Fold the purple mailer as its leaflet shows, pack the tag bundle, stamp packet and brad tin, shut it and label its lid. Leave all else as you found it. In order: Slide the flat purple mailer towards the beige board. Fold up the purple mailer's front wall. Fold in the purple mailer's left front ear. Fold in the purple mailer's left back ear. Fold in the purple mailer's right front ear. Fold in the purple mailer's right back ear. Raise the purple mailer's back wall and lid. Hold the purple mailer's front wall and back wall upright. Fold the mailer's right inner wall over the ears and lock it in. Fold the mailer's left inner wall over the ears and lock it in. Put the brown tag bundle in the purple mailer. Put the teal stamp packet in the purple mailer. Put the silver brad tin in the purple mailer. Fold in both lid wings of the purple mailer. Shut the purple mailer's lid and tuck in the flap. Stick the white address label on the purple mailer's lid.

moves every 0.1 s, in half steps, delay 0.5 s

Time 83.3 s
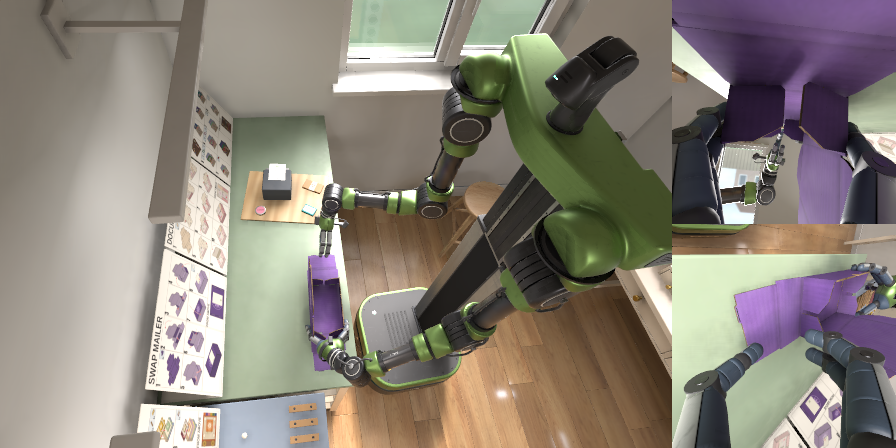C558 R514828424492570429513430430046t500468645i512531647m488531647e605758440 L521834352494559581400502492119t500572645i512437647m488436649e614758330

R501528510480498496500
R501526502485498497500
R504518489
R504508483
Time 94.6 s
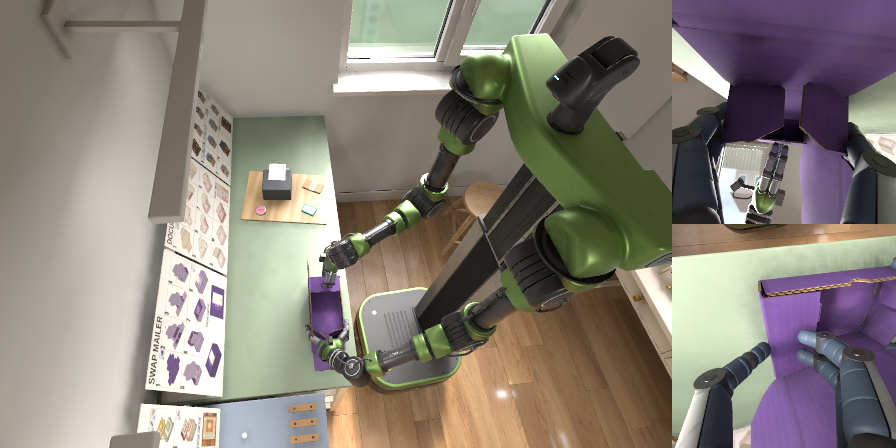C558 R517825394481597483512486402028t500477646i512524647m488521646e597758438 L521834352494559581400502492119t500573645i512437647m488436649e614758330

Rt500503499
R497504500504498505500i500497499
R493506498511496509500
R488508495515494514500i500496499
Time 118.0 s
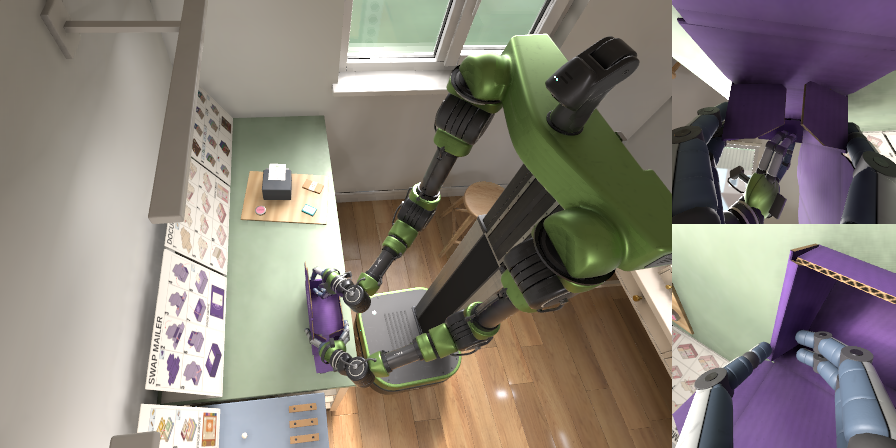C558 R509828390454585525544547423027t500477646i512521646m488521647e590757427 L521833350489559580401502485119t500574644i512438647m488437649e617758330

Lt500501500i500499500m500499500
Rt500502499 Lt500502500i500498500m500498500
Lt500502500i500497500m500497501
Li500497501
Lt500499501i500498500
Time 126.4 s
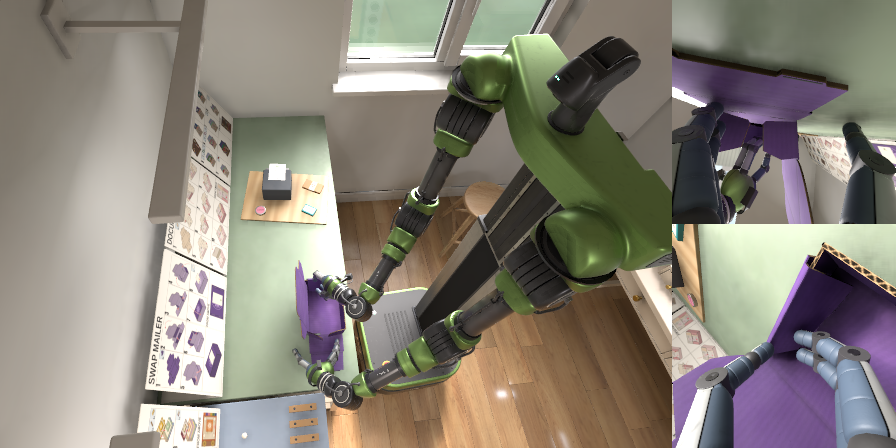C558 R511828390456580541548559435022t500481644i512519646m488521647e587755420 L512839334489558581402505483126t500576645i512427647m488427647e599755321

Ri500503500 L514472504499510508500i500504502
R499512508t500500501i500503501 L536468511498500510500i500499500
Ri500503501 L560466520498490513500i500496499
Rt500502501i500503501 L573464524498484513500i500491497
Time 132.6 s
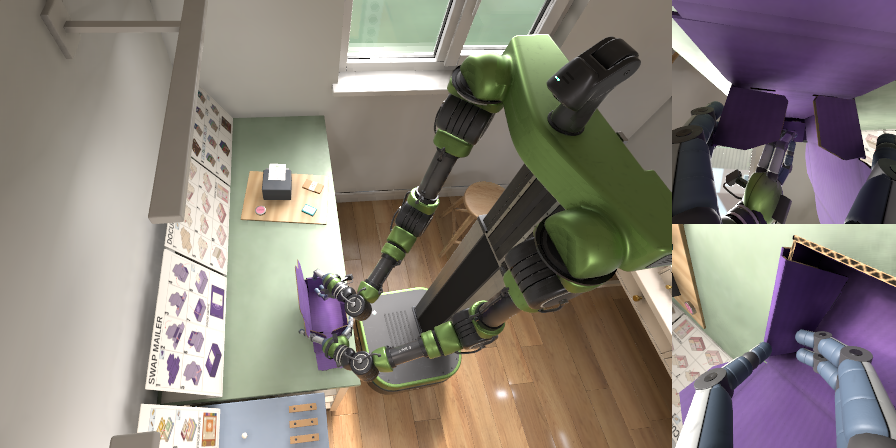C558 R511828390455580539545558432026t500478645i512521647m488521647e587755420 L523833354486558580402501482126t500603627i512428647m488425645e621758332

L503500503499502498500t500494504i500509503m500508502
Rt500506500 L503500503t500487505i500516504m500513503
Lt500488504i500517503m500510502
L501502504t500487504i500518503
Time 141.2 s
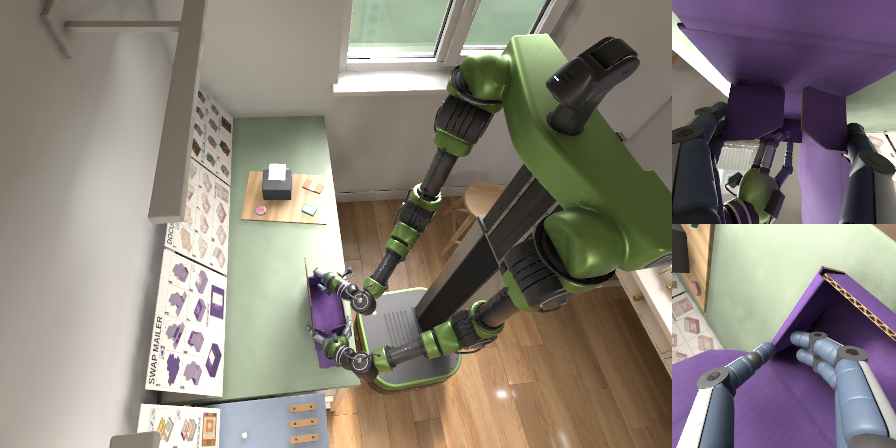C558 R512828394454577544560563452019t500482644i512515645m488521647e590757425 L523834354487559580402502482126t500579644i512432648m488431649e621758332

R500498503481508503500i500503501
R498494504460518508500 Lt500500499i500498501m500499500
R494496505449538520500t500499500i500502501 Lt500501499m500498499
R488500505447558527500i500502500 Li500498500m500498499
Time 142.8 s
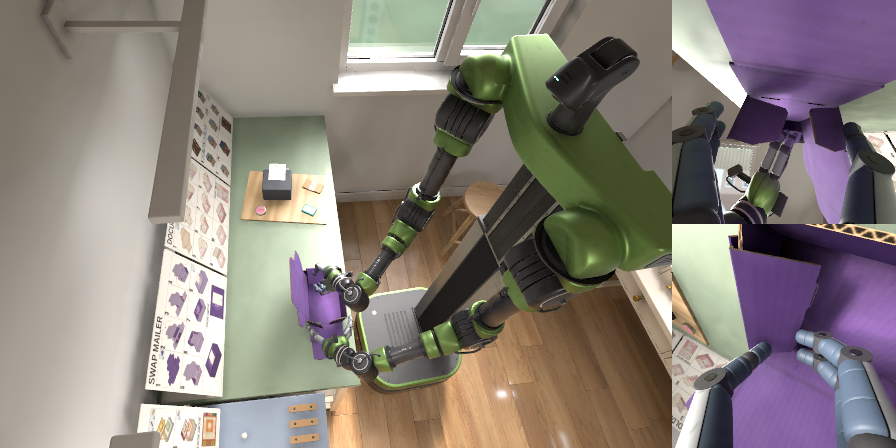C558 R510829394454583531531548418026t500478645i512521647m488521647e589757426 L523834354487559580402502482126t500576645i512427647m488426647e621758332

L475510447498510501500
L453512458
L441514475
L442516492500502500500
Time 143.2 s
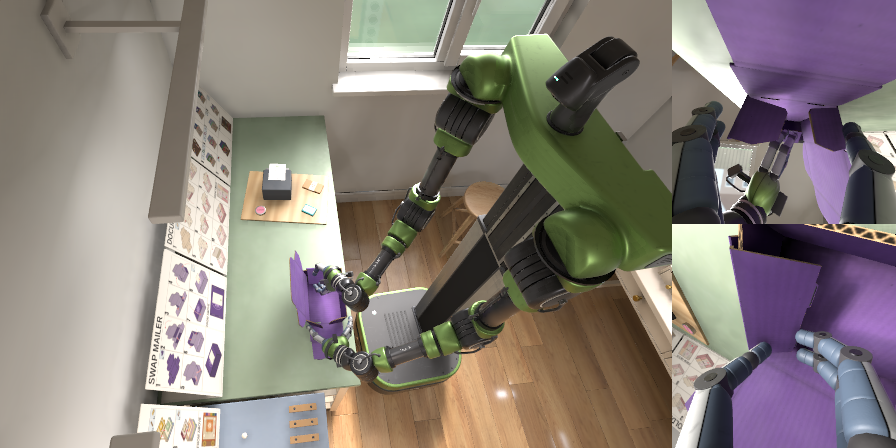C558 R510829394454583531531548418026t500478645i512521647m488521647e589757426 L523834353487559580402502482126t500576645i512426647m488426647e620758332

R501500502t500500501 L455518500
L471520504
L484518503
hold
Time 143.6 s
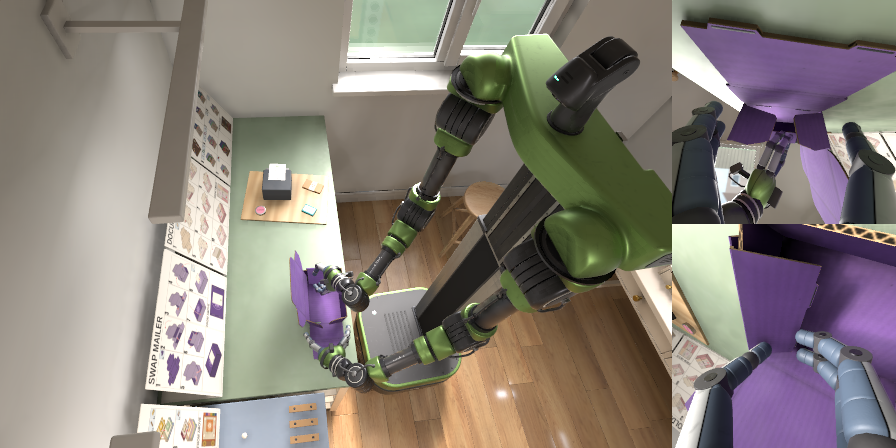C558 R510829394454583531531548418026t500478645i512521647m488521647e589757426 L519835345490559580401501487126t500576645i512426647m488426647e609757327

Li500504501
Li500506502
Li500507502
Rt500500499 Li500508503
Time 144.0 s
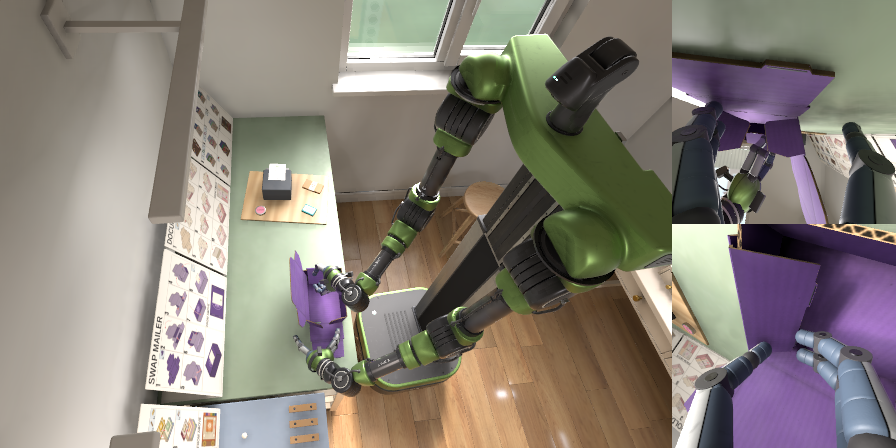C558 R510829394454583531531548418026t500478646i512521647m488521647e589757426 L511838344491558581401502488126t500576645i512424646m488426647e600756324

Li500509504
R499494508501510502500 Li500510504
R494488518502524506500 Li500511505
R491482526497532508500 Li500512505
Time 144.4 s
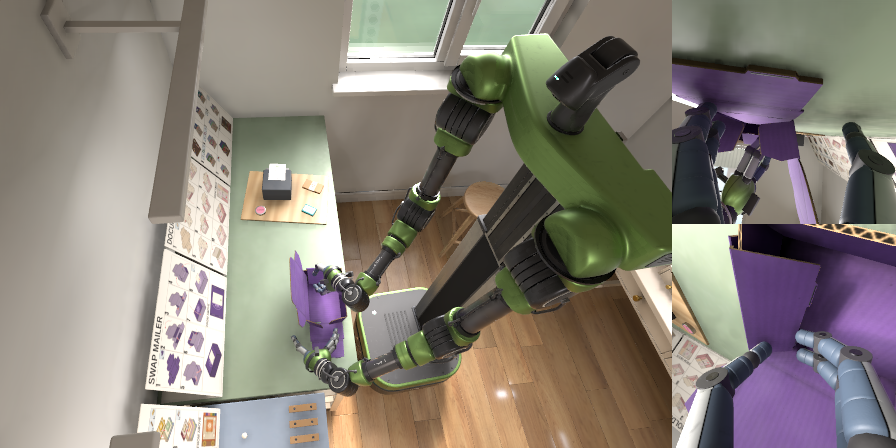C558 R510829394454583531531548418026t500478646i512521647m488521647e589757426 L510839344491558581401504487126t500576645i512421644m488426647e599755324

R489478533485534510500 Li500513505
R486480539472544516500 Li500513505
R484486540462556523500i500489497 Li500513504
R489498539454530514500i500484496 Li500512504
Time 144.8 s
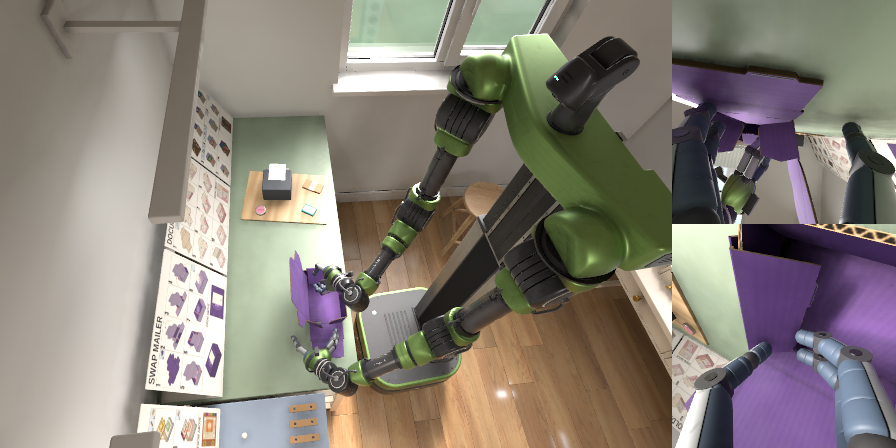C558 R510828395454583532529548417025t500478645i512521647m488521647e588756425 L510839344492558581401504487126t500576645i512421644m488426647e599755324

R498506534451484498500i500478495
R509510519468454491500 Li500510503
R513508502493454492500
R509510492517476498500
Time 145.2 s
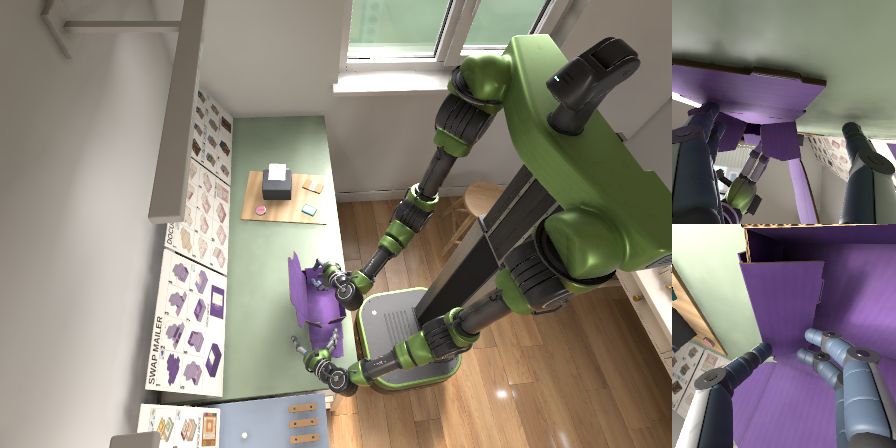C558 R508826400456583534507540409032t500478645i512535649m488521647e587756426 L510839344491558581401504486126t500576645i512425646m488426647e599755324

R504510486527496500500i500496500
R501510489524506500500
R500508494t500501500i500500501 Li500509503
Ri500503502 Li500509503
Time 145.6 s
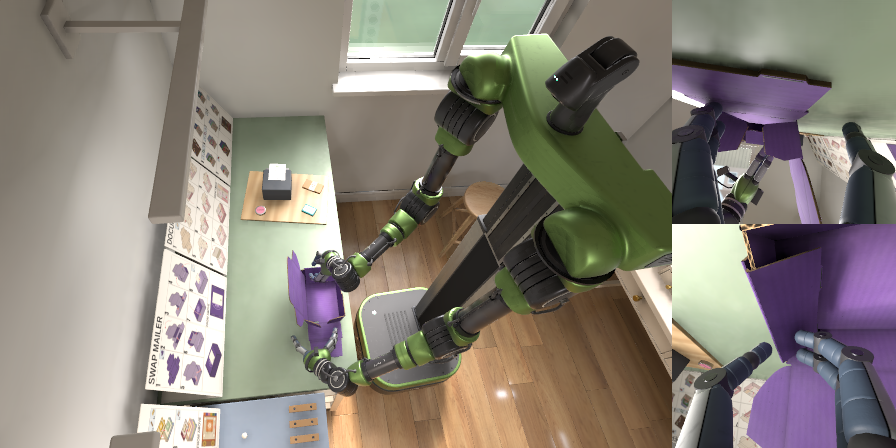C558 R508826404455589511511518402025t500478645i512520646m488521647e597758437 L510839345492558581401505486126t500576645i512426647m488426647e599755324

Rt500504500i500505503 Li500509503
R501506502501500502500i500507504
Rt500505499i500508504
R500506500t500505499i500509504 Li500508503
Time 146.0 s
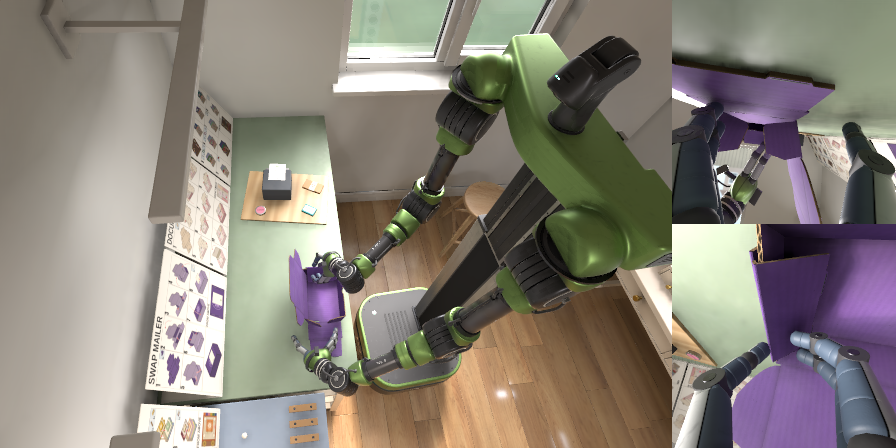C558 R508827402455587520515529405025t500475646i512514644m488521647e593758433 L510839345492558581401505486126t500576645i512427647m488426647e598755324

Rt500506499i500508503
Ri500507503 L506502500
Rt500506498 L506492500
Rt500506498i500504501 L508484501
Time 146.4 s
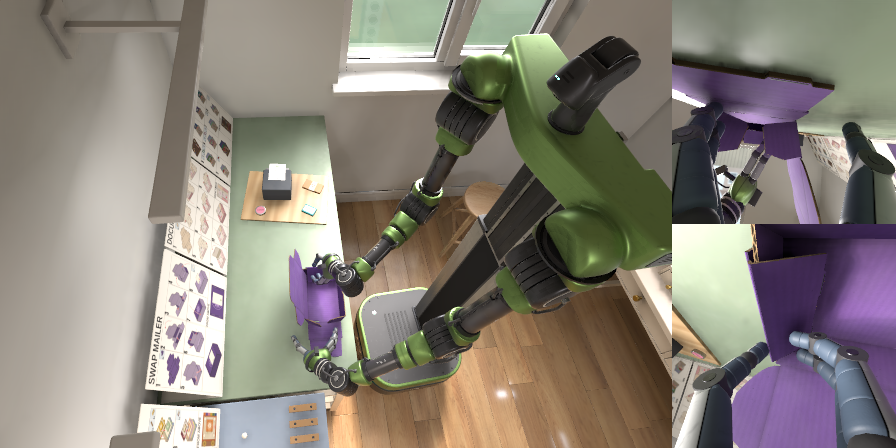C558 R508827402455587521514530406026t500475646i512516645m488521647e593758432 L510839345492558581401505486126t500576645i512427647m488426647e598755324

L507476502498506507500
Ri500502500 L515472505i500501501
Rt500506499i500501500 L535468512499498508500i500494498
Ri500499500 L557466520499490511500i500493498
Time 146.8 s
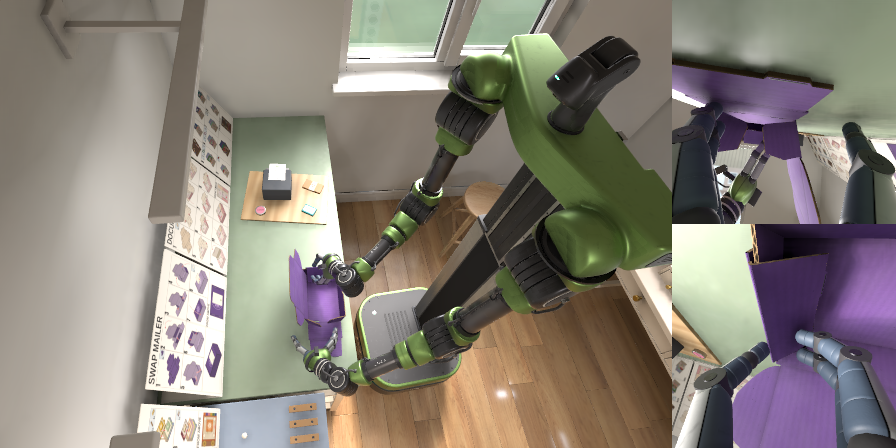C558 R508827402455587522514531406028t500476646i512522648m488521647e593758432 L510839345492558581401504487126t500576645i512427647m488426647e599755324

L572464525499484514500i500495498
Ri500498500 L575462525499482514500
Ri500497500 L578464525499482514500
L567468522499484511500
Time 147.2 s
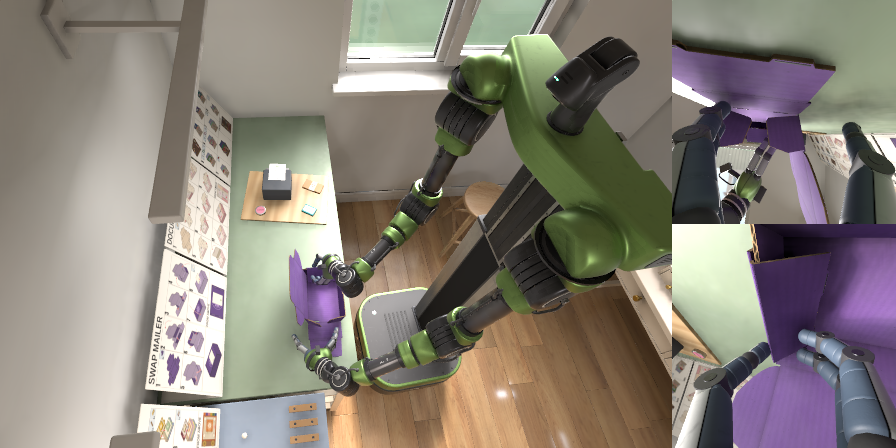C558 R508827402455587522514531406028t500477645i512524647m488521647e593758432 L512835345492559580401501489126t500576645i512432649m488426647e605757326

Ri500496499 L544480514
Rt500506498i500495499
L505496503
Ri500494499
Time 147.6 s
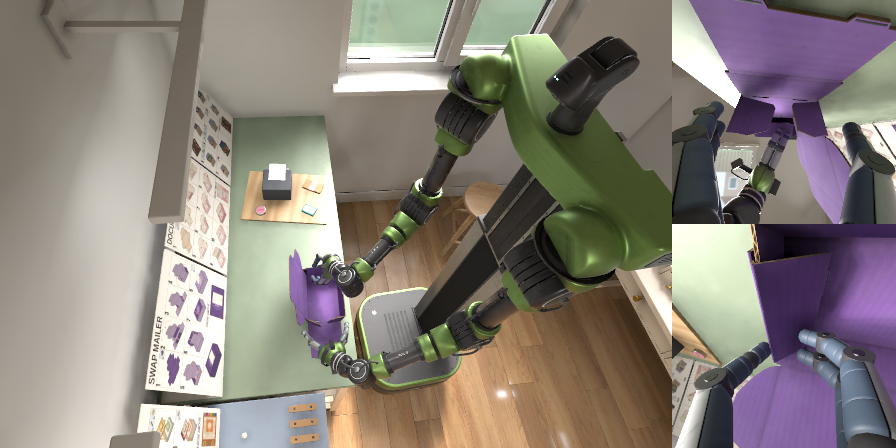C558 R508827402455586522514531406028t500478646i512525647m488521647e593758432 L522829348481559578402494480126t500576645i512427647m488426647e626758333

hold
Ri500493498
hold
Ri500492498 L503500500
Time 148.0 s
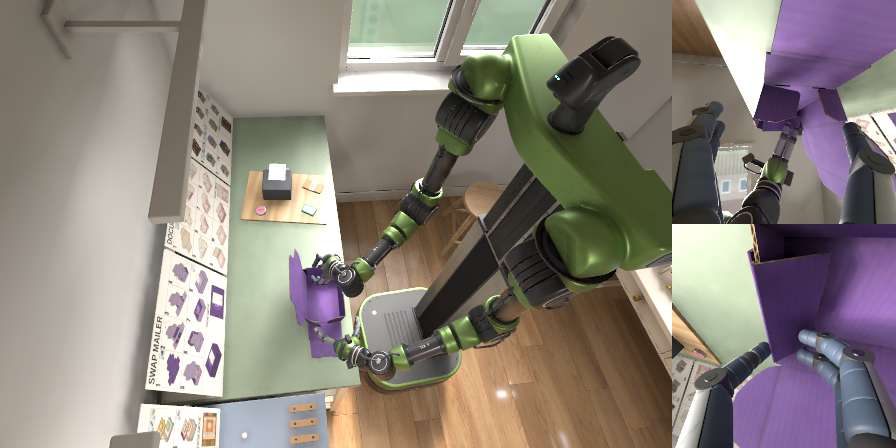C558 R508827402455586522514531406028t500478646i512524647m488521647e593758432 L529826350474558577404490475126t500576645i512427647m488426647e634757336

Ri500492498
Ri500491498
hold
Ri500490498
Ri500490497
hold
Rt500507498 Lt500503499m500501500
Ri500491498 Lt500512494
Rt500508499i500491498 Lt500513493m500501500
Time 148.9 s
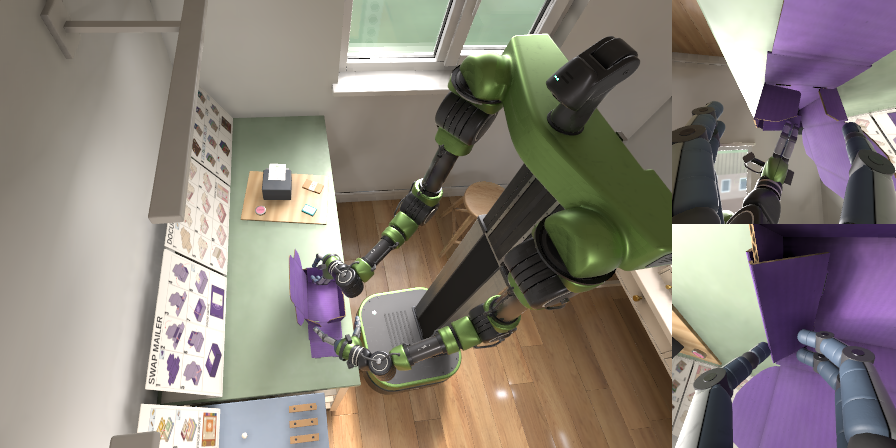C558 R508827402455587522514531406027t500477645i512522647m488521647e593758432 L529826350474558577404490475126t500576645i512427647m488426647e634757336

Lt500513493
Lt500513492
Rt500508498i500491498 Lt500512491
Lt500509492
Rt500509498 Lt500508493
hold
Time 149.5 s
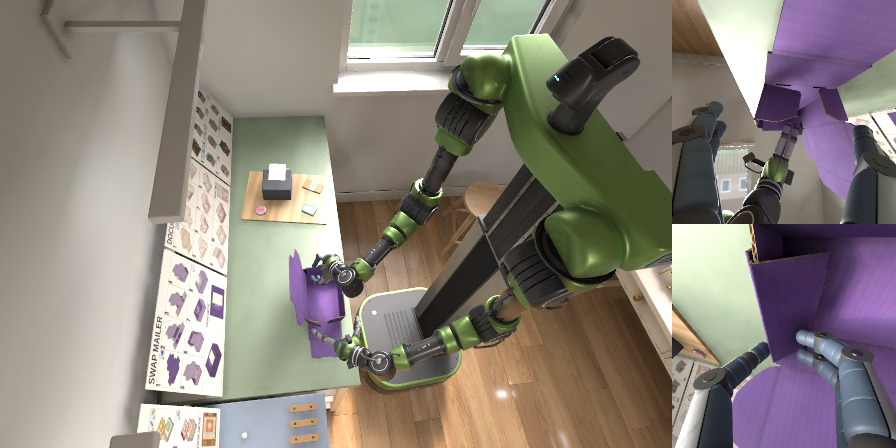C558 R508827402455587522514531406027t500477646i512521646m488521647e593758432 L529826350474558577404490475126t500589638i512427647m488427647e634757336

Rt500509497
hold
hold
hold
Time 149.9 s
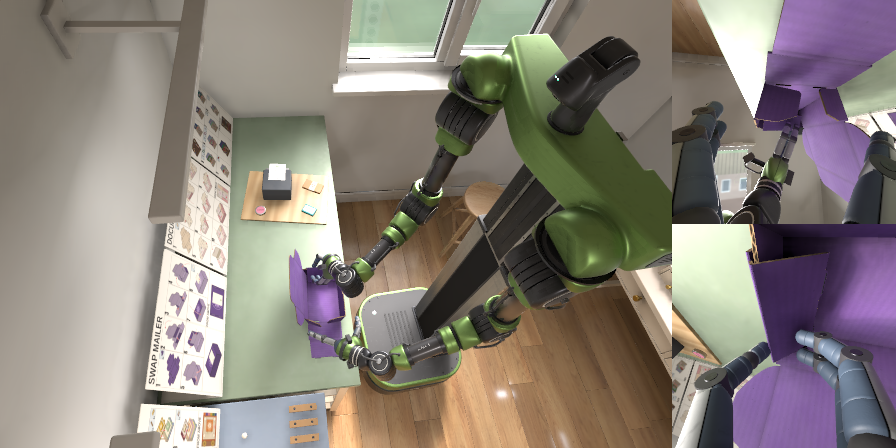C558 R508827402455587522513531406027t500477646i512521647m488521647e593758432 L529826350474558577404490475126t500601629i512427647m488427647e634757336

L493518525500498500500
L484534548
L477542559
L475536551500500500500
Rt500509497 L475526535500508494500
L474514522501514489500
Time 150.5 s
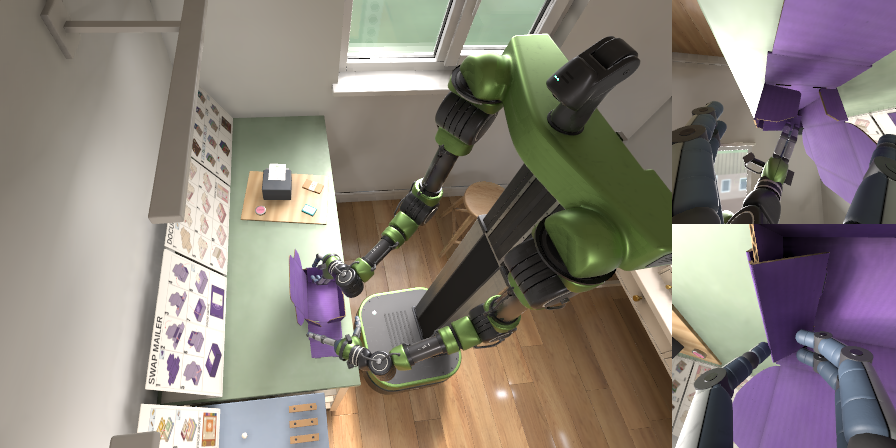C558 R508827402455587522514531406027t500477646i512521647m488521647e593758432 L529827351474558577404490475126t500604626i512427647m488427647e634757336

L471504515503520485500
L471500512503522485500
L475498508502518487500
L483496504501512492500
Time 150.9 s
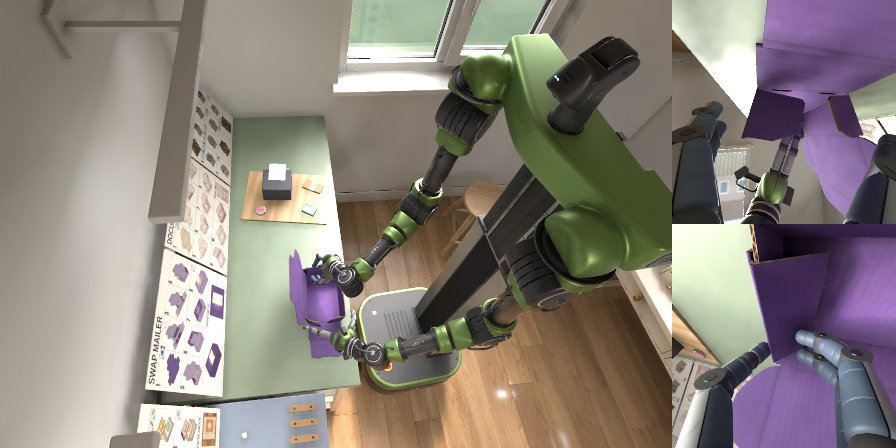C558 R508827402455587522514531406027t500477646i512521647m488521647e593758432 L525833360475558577404491475126t500604626i512427647m488427647e629758333

L489496502m500502500
L496498501m500504501
Rt500510498 Lm500505501
Ri500490497 Lm500507502
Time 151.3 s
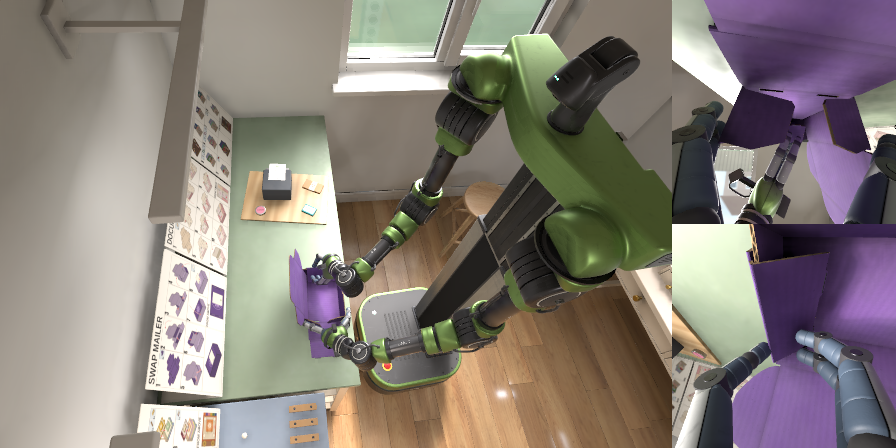C558 R508827402455587522514530406027t500477645i512521647m488521647e593758432 L521834362489558580401499486126t500604626i512427647m488427646e619758331

Lm500507503
Lm500504502
Lm500504502
Lt500479515i500505499m500501500
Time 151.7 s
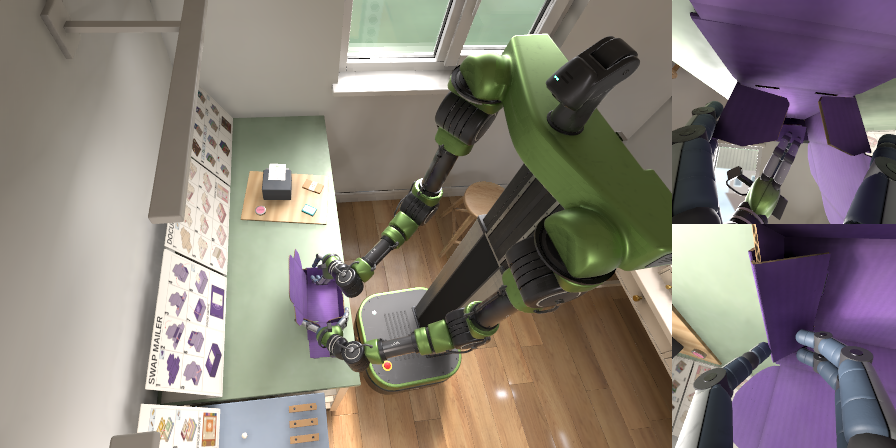C558 R508827402455587521513530406026t500477645i512522647m488521647e593758432 L520834362492558581401501489126t500604626i512427647m488427646e616758331

Lt500459519i500511499
Lt500463516i500511500
Rt500509497 L504500505500502500500t500484509i500499500m500506502
Lt500490507i500507504m500510504
Ri500493499 Lt500487508i500515505m500514505
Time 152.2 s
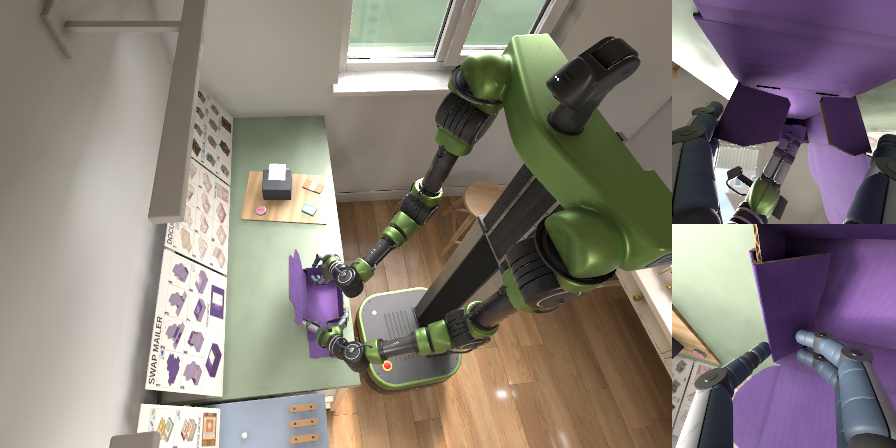C558 R508827402455587522513530406026t500478646i512521647m488521647e593758432 L520834362492559581401501489126t500604627i512427647m488427646e616758331

Rt500510497i500494499 Lt500483507i500518504m500515504
Ri500496499 L505506509t500484507m500511503
Ri500496499 Li500516503
Rt500511497i500497500 Lt500485506
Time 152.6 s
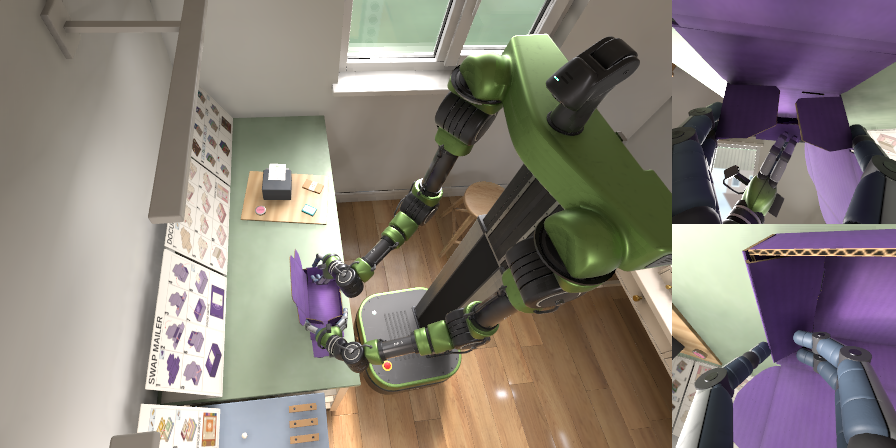C558 R508827402455587522513531406025t500477646i512519646m488521647e593758432 L519833362490558581401501487126t500581641i512430646m488427646e616758331

Ri500498500
hold
Ri500499500
hold
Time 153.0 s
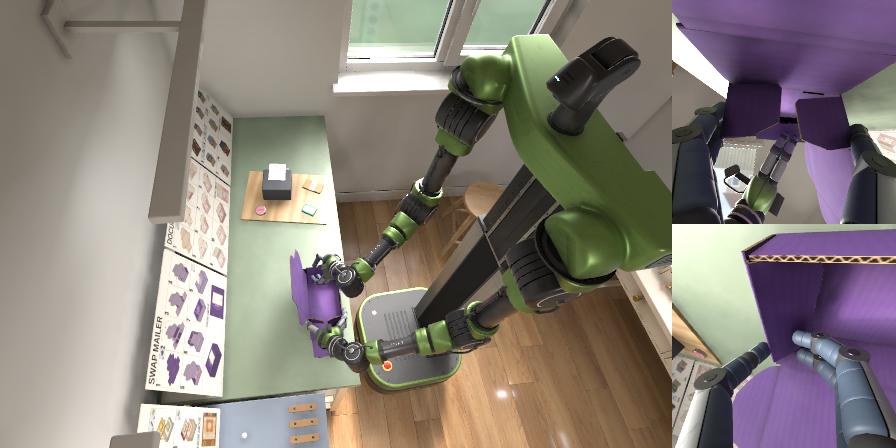C558 R508827402455586522513531406025t500477646i512518646m488521647e593758432 L519833361490558581401501487126t500581642i512433647m488433648e616758331

Ri500500501 Li500517503
R493500501491518505500i500501501
R484496506476546513500
R480494507472550514500i500501501
R485494507472536508500t500509497i500501500 Lt500486505i500516503m500510502
R493496504481516503500t500507498i500502500 Lt500488504m500507501
R498498501489504502500t500505498 Li500514502
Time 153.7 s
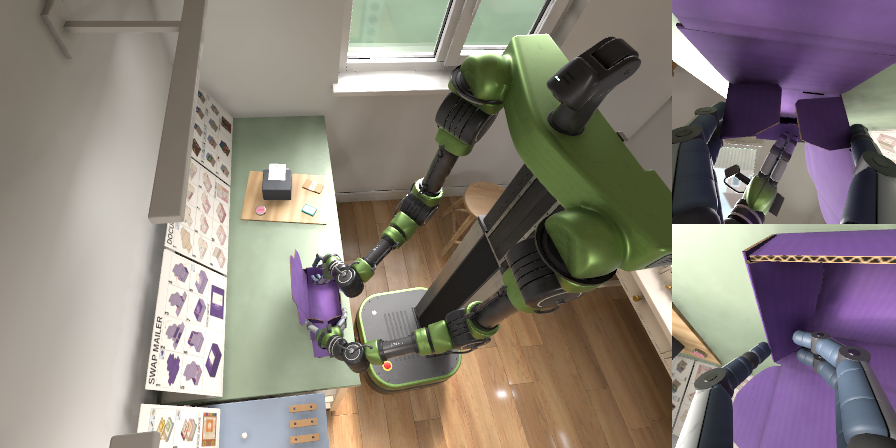C558 R508827402455586522512530405025t500478646i512518646m488521647e593758432 L519833361490558581401501487126t500581642i512434647m488433648e616758331

Rt500503499
Rt500502499
Rt500501500
Rt500499500
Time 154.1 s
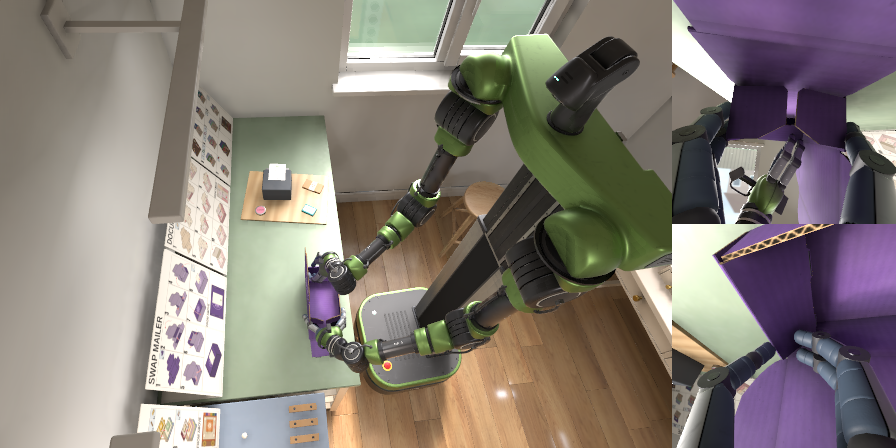C558 R506826404455587520488516402020t500483644i512520647m488521647e591757431 L519833362491558581401501488118t500574645i512439649m488438649e616758331

hold
Rt500499501
Rt500499501
Rt500499501 Lm500507501
R501500502504492499500t500499500
R504504502518466493500t500499500
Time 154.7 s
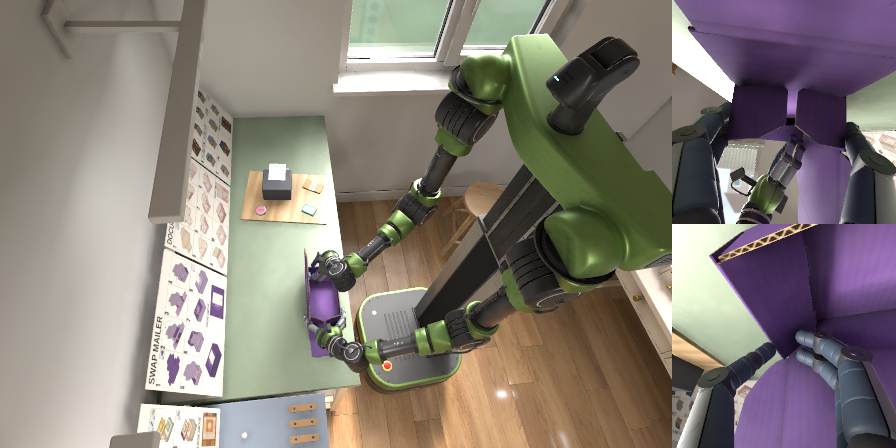C558 R506826404454587518488514402023t500481644i512521647m488521647e591758432 L519833362491558581401501488118t500574645i512439649m488439649e616758331

R508508503534444487500t500499500
R511512504548440485500t500499500
R510514502556450486500
R507514502559464489500
R506514500556474488500
R504512502549480489500i500498499
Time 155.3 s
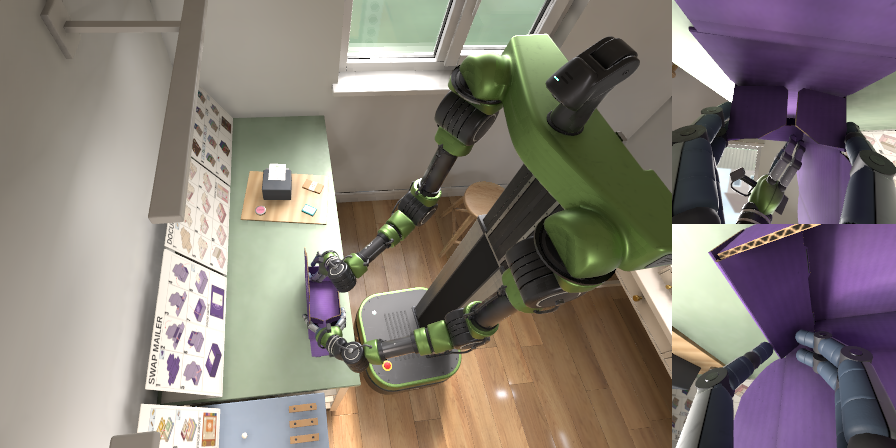C558 R506827403455587518498519402025t500479645i512521647m488521646e592758433 L519833362491558581401501488118t500574645i512439649m488439649e616758331

R504508502539486490500t500501500
R504504502523490493500
Rt500502500i500498500
R503502503
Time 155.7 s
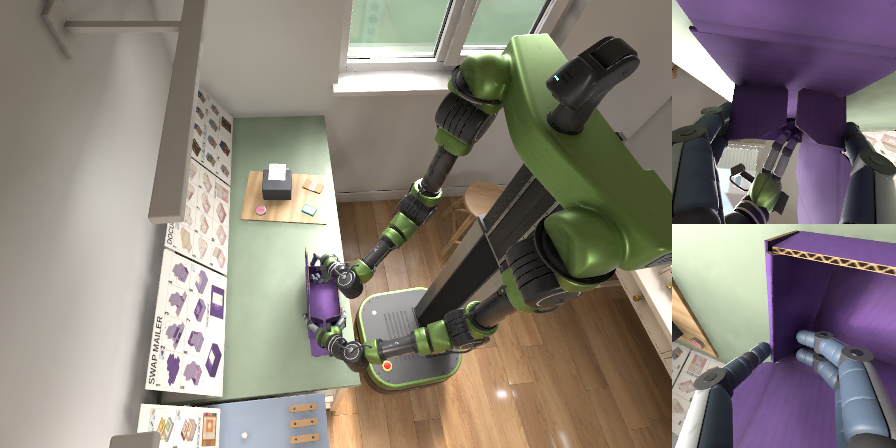C558 R507829404455583532527547416027t500477645i512522647m488521646e590757429 L519833362492558581401501489118t500574645i512439649m488439649e616758331

Rt500503500
hold
Rt500504500
R503502503502500499500t500504499
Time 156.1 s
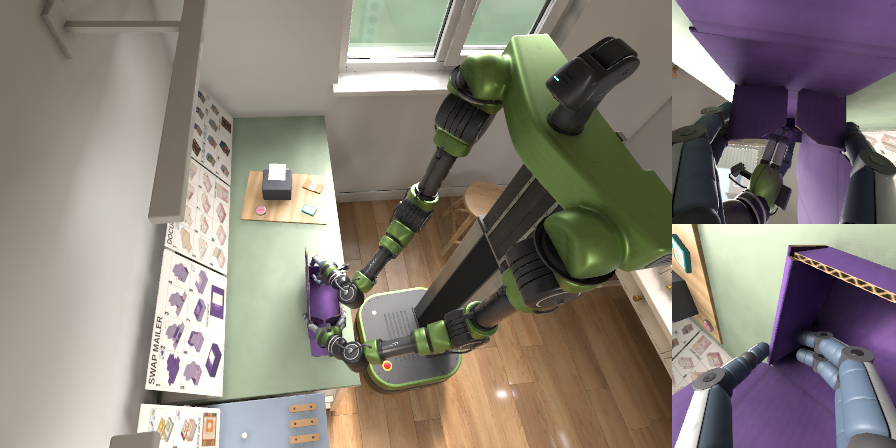C558 R508830404456578546537562430028t500476646i512522646m488521646e587756425 L519833362492558581401501489118t500574645i512439649m488439649e616758331

R504502505507496496500
R505504509515492493500t500504499i500498500
R507504508519486489500t500504499
R507504508519482486500t500504499
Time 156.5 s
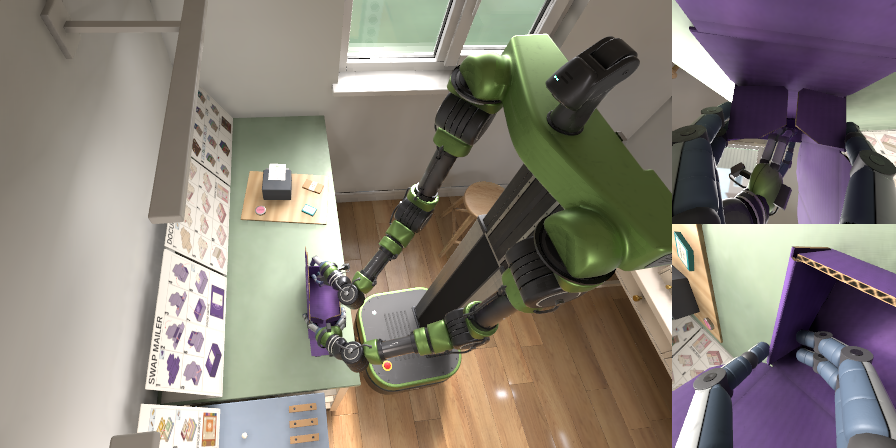C558 R508830404456577546537562431028t500476646i512522647m488521646e587756425 L519833362492558581401501489118t500574645i512439649m488439649e616758331

R507504505514484488500i500497499
hold
R504502505496502501500
R501500504487510506500t500505498i500495498
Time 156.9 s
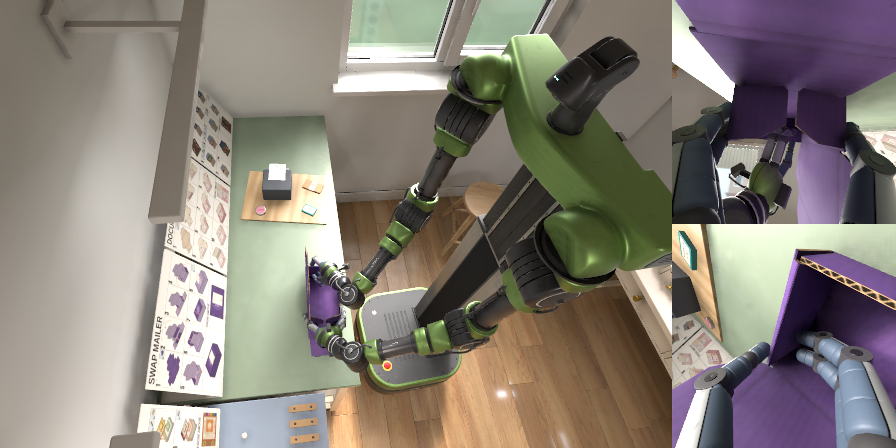C558 R508830405457576548540564435027t500477646i512522647m488521646e587756424 L519833362492558581401501489118t500574645i512439649m488439649e616758331

R500498503487510506500
R500498503491506505500
Rt500505499i500495499
hold
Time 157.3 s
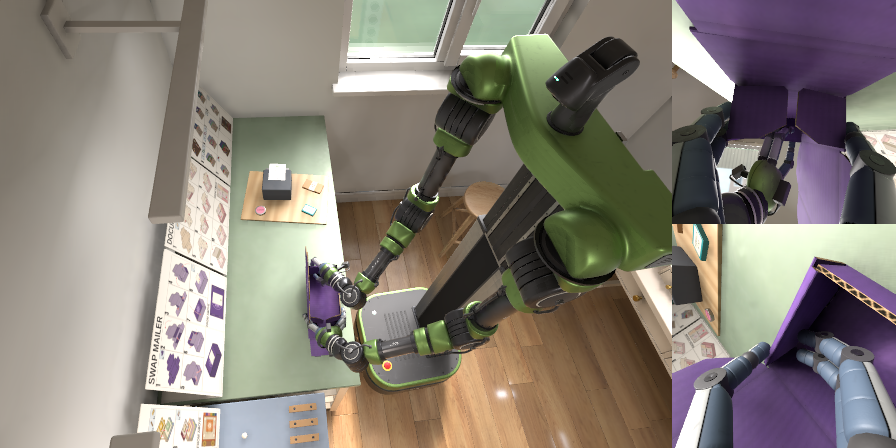C558 R509830405457575550549566443028t500476646i512523647m488521646e588756425 L519833362492558581401501489118t500574645i512439649m488439649e615758331

Ri500495499
hold
Ri500494499 Lt500494502i500507501m500504501
Lt500499500i500501500m500501500
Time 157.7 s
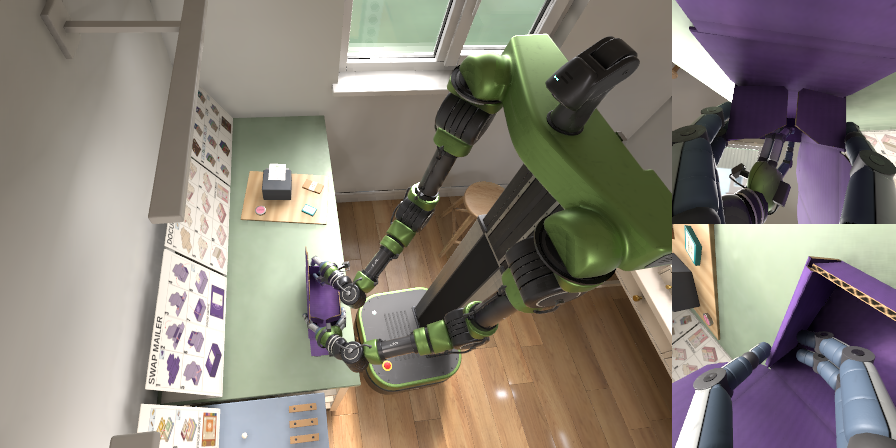C558 R508830405457577548544564437026t500478645i512522646m488521646e588756426 L519833362492558581401501489118t500574645i512439649m488439649e615758331

Lt500501500i500499500m500499500
Ri500494499 Li500497500m500497500
Rt500504499 Lt500500501i500497501
hold
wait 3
